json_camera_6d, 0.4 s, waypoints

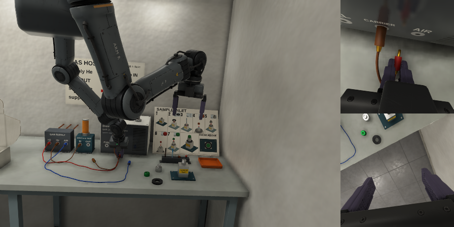R 69 2 964, -10 95 30, 98 15 -16, 94. L -285 234 1394, -8 80 59, 100 8 3, 13. Base. Camera 1373, 8 -97 -21
{"right": {"position": [0.069, 0.002, 0.964], "rotation": [0.198, -0.271, 0.942, 0.975, 0.153, -0.160], "gripper": 0.094}, "left": {"position": [-0.285, 0.234, 1.394], "rotation": [0.026, -0.591, 0.806, 0.997, 0.079, 0.025], "gripper": 0.013}, "base": [0.000, 0.000, 0.000]}

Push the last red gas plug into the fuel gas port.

{"right": {"position": [0.068, 0.002, 0.964], "rotation": [0.198, -0.272, 0.942, 0.975, 0.154, -0.160], "gripper": 0.094}, "left": {"position": [-0.303, 0.182, 1.381], "rotation": [0.026, -0.591, 0.806, 0.997, 0.079, 0.026], "gripper": 0.000}, "base": [0.000, 0.000, 0.000]}
